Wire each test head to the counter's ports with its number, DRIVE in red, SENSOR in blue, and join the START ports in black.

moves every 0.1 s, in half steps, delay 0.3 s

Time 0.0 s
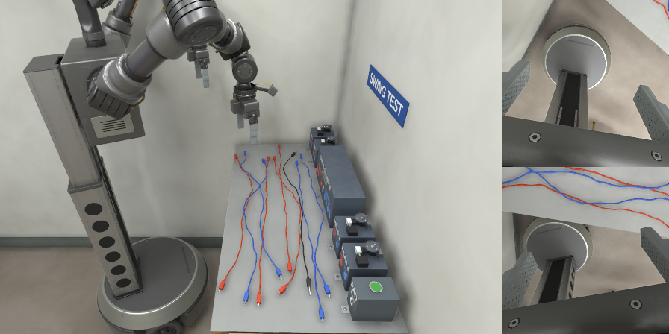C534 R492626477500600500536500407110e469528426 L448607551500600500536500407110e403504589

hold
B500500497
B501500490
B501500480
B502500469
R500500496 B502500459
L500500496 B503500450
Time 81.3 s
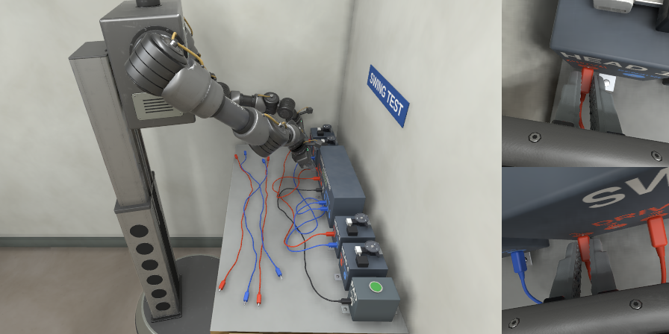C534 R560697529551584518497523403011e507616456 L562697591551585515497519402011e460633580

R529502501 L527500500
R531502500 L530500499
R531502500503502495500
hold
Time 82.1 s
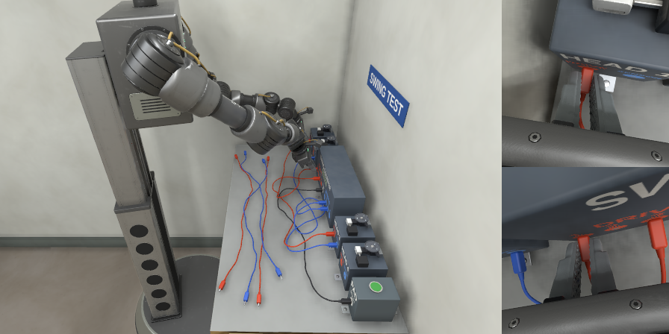C534 R560697529551584518498522402011e507615457 L562697591550585515497519402011e461632580

R497500501503500499500 L497500501
R496500498 L496500498
R498500499500500500500 L498500499500500500500
R497500501 L498500499
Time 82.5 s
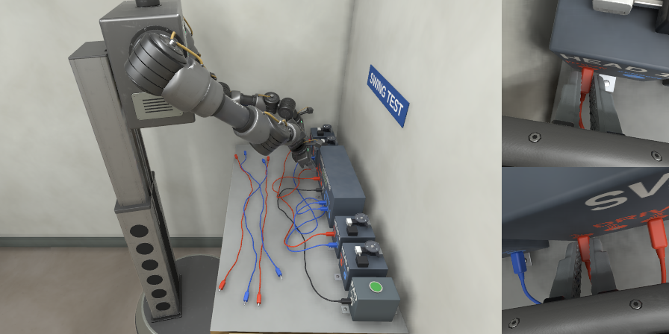C534 R560697529551584518497522403011e508615455 L562697591550585515497519402011e459633580

hold
L496500500
hold
L496500500
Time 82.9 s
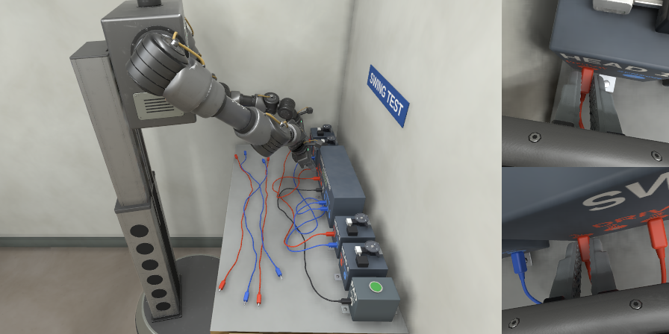C534 R560697529551584518497522403011e508615455 L562697591550585515497519402011e459633580

L498498499500500500500 B500500500
hold
hold
hold
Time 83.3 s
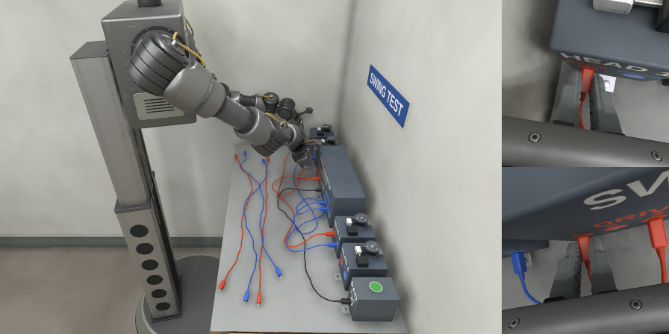C534 R560697529551584518497522403011e508615455 L562697591551585515497519402011e459633580

R496500500502500501511 L498498499500500500511
hold
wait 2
R496494500 L493490501
R486480502 L475468501499498502500
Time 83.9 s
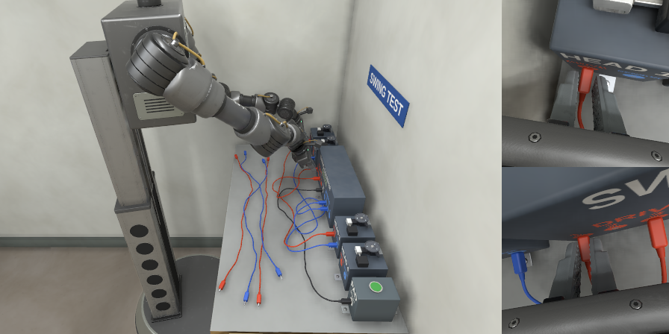C534 R560697529551584518497523403022e508616455 L562697591551585515497519402022e458633580

R472464497 L455450500498494504500
R461454483500506500500 L446452500493482510500
R456456467503512499504 L447466498488470514510
R460468446504520500500 L455482496488464516500
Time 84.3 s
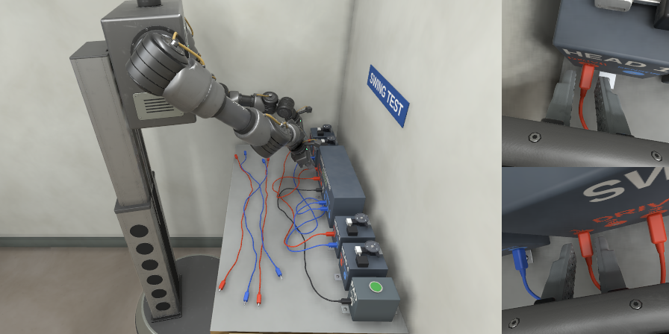C534 R558695530551584518497523403022e509616452 L559693592550585515498519402022e454635581

R464484433507524499500 L462494492487464518500
R469494427507526499500 L466500492485464517500
R470500425507528499500e490524430 L466502492483464516500
R471502423505528498500 L466504492484464514500
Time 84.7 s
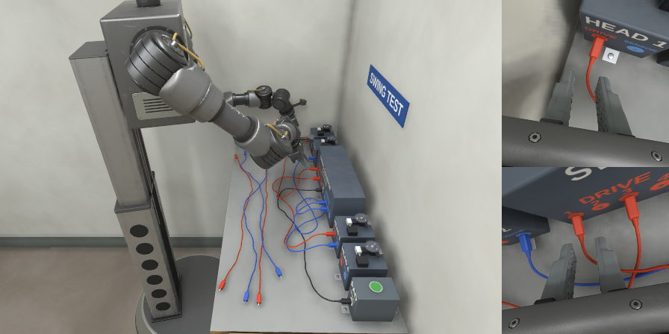C534 R550687522552584516489525404026e508622439 L549687591540590517515512402032e452638575

R472504421505528498500 L466504492482466513500
R472506421505528498500 L469504491483464512500
R473506420503528499500 L467504490482464509500
R473504420501528498500 L465504489483462507500
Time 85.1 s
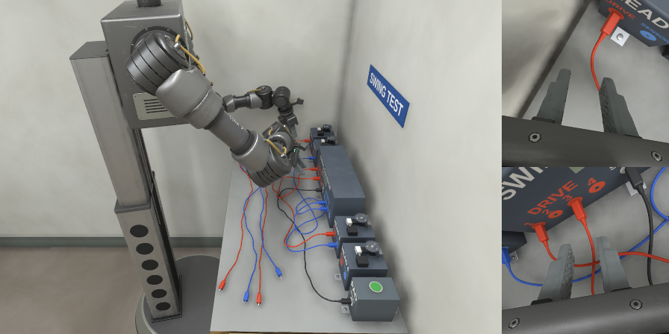C534 R545687508555583510472529409026e506627426 L543688590526595515536504407032e454640566

R473504420501526498500 L462504490484462505500
R473502420500526500500 L463504488487462505500
R472504421499526502500 L462506488487462503500
R471504419497526501500 L461506489488462501500
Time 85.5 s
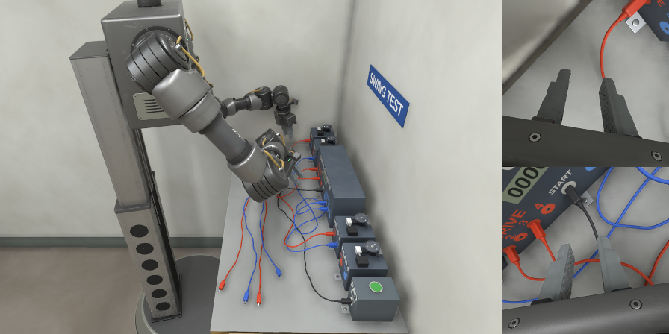C534 R540688493557582501456532416026e504629414 L536689588518598508558496418032e453641559

R471504419497526501500 L459506488489460499500
R471504419497526501500 L459506488492460498500
R471504419496524503500 L457506488494460499500
R471504419496524504500 L457506488495460497500
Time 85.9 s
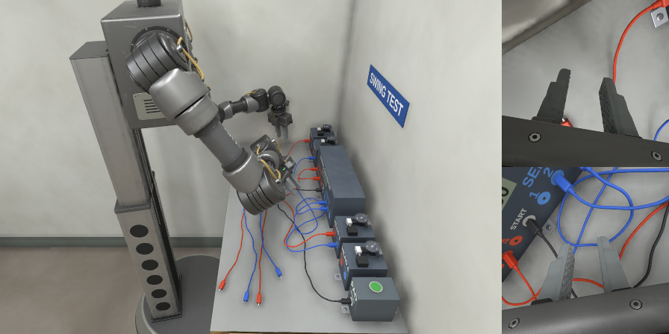C534 R535689477556582491443531424026e500630404 L529690585516599504576491436032e449643554

R472504417496524504500 L454506489497458496500
R471506419495524506500e461506452 L454506489500458496500
R471506419495522506500e459506453 L453508490504460497500
R470508420495522506500e456506454 L455508491505460498500
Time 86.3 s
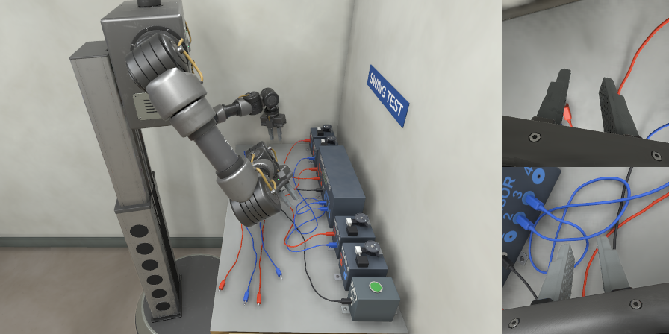C534 R529689462552583481430528434026e495631394 L521691583516599504590487459032e440645550

R471508419494520508500 L453508492507460499500
R471510419493520510500 L453506490511460501500
R471510419493518510500 L453508488513462502500
R470512420493518510500 L454508489515462505500
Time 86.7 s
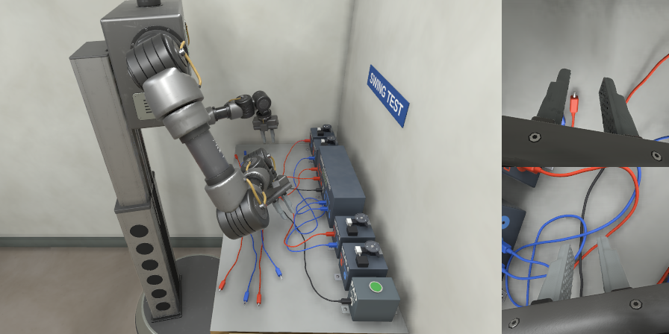C534 R524691446545584471420523444026e487632385 L512692581516598511598486485032e428646555

R473512420492516512500 L452510489516464508500
R472512421493516514500 L453508490521466512500
R474512422493516514500 L453508488522468513500
R473512429493514514500 L453506488523470516500
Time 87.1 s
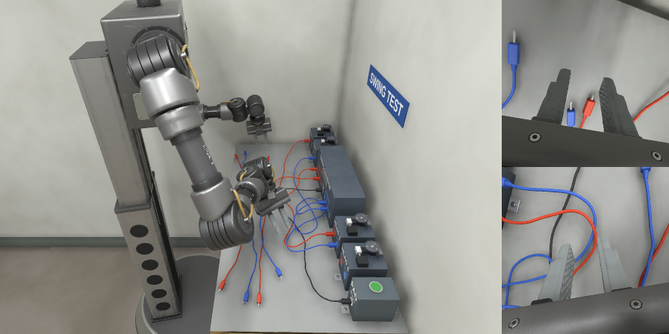C534 R519693430535586462413515454026e478632376 L503693579509597523599488509032e421643572

R477512435494512513500 L453506488522472518500
R482510446496510509500 L453506488523472521500
R486506462496508507500 L459504488520476519500
R492502480 L476502495512484512500
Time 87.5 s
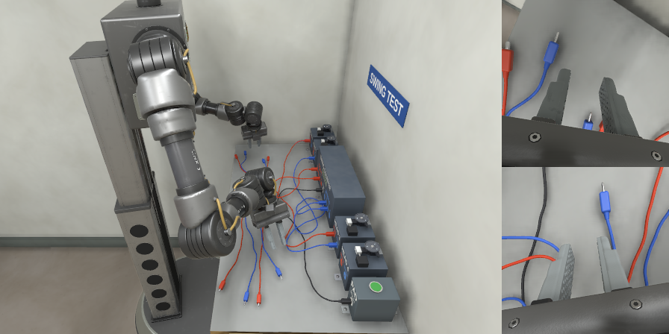C534 R514695416523587455408505462026e468632371 L494695576495592538596494528032e426639584

L492500498
R500500500
hold
hold
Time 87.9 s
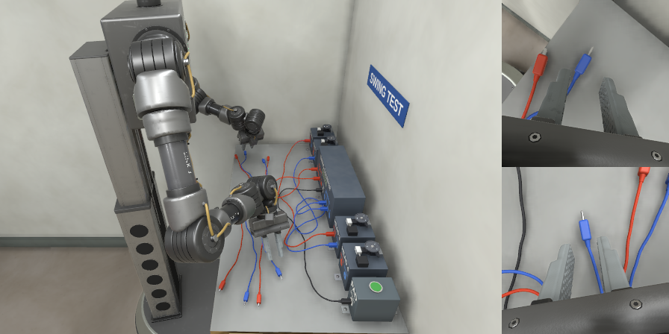C534 R512696409517587453406500466026e464632369 L487696575480587546591500541032e430638584

hold
hold
R499498502
hold
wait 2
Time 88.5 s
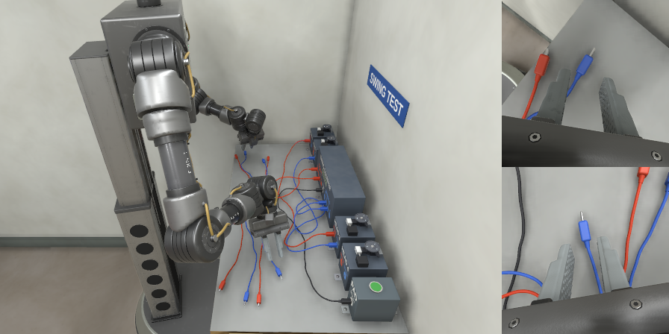C534 R512696409517587453406500466026e465632369 L487696575479587546591500541032e430638584

R504518488500502500500 L496518509
R506534479500504500500 L492534516500498500500
R508542475500504500500 L489542521
R507536481 L493536519
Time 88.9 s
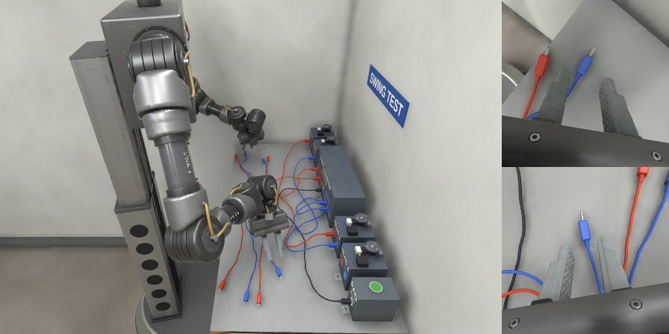C534 R512697409517587453406500466026e465632369 L487696575479587545591500541032e430639584

R505528485 L493530514
R504522488 L495522511
R502512492 L496512507
hold
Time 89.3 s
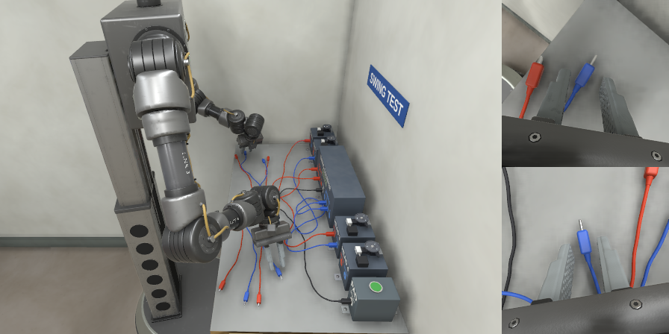C534 R513704405516587452405500468026e463632370 L486704579479587545591500542032e428639584

hold
R500500500500500500474 L500500500501500498468
hold
R502500501 L501500498500500500500
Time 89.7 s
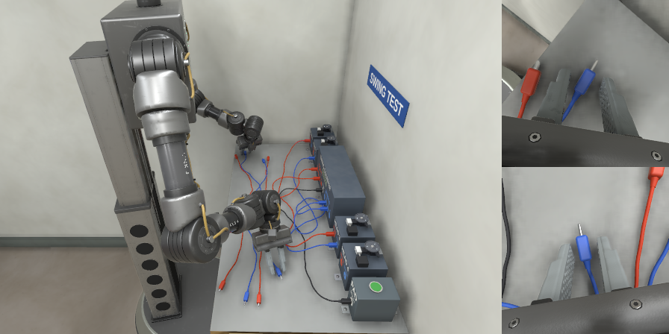C534 R513705404516587453405500468026e463632370 L485705580479587545591500542032e427639584

hold
hold
hold
hold
